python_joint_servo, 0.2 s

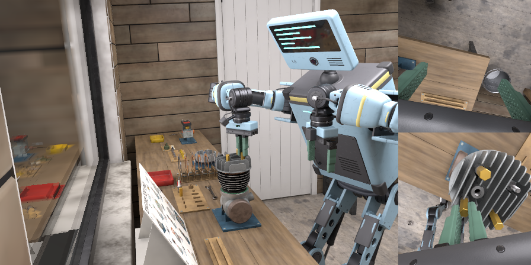R joints 129 30 -90 106 102 -92 -123, 462 -101 281, 0 0 -100, 32 -95 0, 12. L joints 125 51 -79 126 105 -100 57, 389 205 302, 0 -1 -100, 34 94 -1, 110. Torso joints 403. Base. Camera 1253 959 672, -49 -84 -23, -86 51 -6
right.servo_j([2.253, 0.523, -1.577, 1.849, 1.778, -1.613, -2.142])
right.gripper.move(0.012)
left.servo_j([2.183, 0.892, -1.374, 2.197, 1.833, -1.753, 0.996])
left.gripper.move(0.110)
torso.move(0.403)
base.move(0.000, 0.000, 0.000)

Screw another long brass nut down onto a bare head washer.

right.servo_j([2.279, 0.524, -1.617, 1.851, 1.793, -1.580, -1.669])
right.gripper.move(0.000)
left.servo_j([2.177, 0.892, -1.378, 2.197, 1.828, -1.749, 0.995])
torso.move(0.405)
